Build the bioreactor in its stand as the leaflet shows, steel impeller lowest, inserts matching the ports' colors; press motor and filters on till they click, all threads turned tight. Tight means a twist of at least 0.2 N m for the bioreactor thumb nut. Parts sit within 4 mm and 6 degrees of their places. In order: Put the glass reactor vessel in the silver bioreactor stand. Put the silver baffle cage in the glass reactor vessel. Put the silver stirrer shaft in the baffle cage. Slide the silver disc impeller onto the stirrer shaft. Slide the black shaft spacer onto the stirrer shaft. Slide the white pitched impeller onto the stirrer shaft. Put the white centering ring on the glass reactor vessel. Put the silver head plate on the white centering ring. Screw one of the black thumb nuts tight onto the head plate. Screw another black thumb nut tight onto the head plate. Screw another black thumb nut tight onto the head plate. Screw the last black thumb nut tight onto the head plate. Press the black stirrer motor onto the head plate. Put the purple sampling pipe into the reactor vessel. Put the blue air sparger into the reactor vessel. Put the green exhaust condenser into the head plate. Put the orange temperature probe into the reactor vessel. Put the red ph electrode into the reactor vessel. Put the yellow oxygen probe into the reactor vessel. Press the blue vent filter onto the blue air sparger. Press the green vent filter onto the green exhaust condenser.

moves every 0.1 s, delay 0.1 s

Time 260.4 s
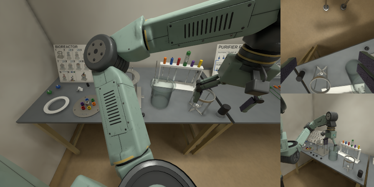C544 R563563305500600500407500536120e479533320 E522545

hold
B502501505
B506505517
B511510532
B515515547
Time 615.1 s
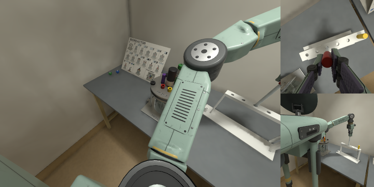C544 R635555329516599505534500406017e545534317 E522545

R485479501
R472484503e478495508
R460488504500500499500
R451490505499500499500
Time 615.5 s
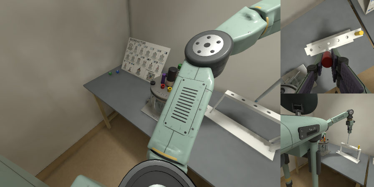C544 R629545330516599506534500406017e542530316 E522545

R447492505499499499500
R446494505
R446495505499500500500
R445495505499500500500
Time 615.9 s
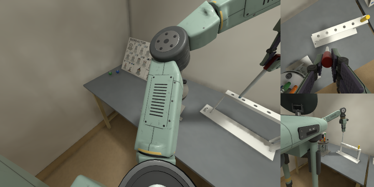C544 R610541331518598506534500406017e520529323 E522545

R446495505e455508505
R445495505
R445495505500499500500
R445495505
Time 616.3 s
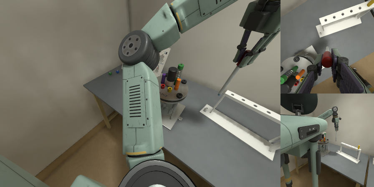C544 R583539334519598506534499406017e499532325 E522545

R445495505e455505491
R446496505e454501485
R446496505500500500500e454500481
R445496506e454500477
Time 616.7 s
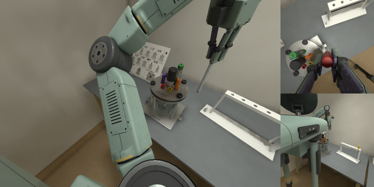C544 R559537335520598507535499406017e479534321 E522545

R445496507500499500500e456499474
R448497508501499500500e461499472
R453498511e468499474
R461499515501500501500e477499480
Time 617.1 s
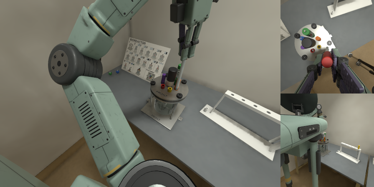C544 R536535338521597508536500407017e459535309 E522545

R475501520e489500490
R491503523
R505505527500499502500
R514507527499499503500
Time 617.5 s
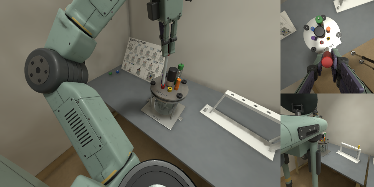C544 R524535346520598509536501407017e454535305 E522545

R513509519498500503500
R509509510499500503500
R504505504
hold
